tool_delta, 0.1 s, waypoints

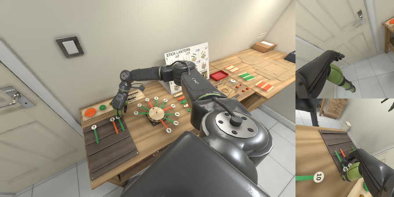R -148 552 378, -2 100 -4, -47 -5 -88, 19, tips 15 30 124, 24 64 126, 7 64 125, -10 40 67, -22 39 60. L -570 263 -174, 0 100 0, 66 0 -75, 96, tips 15 12 123, 21 -106 124, 4 -106 125, -13 -107 122, -28 -104 102. Base. Head -41 48. Camera 606, 0 74 67, 100 0 0

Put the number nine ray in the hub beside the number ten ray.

R474564511499496565501t500500500i500500500m500500500r500500499l500500500 L499500500500500500500 B500500500 E502500
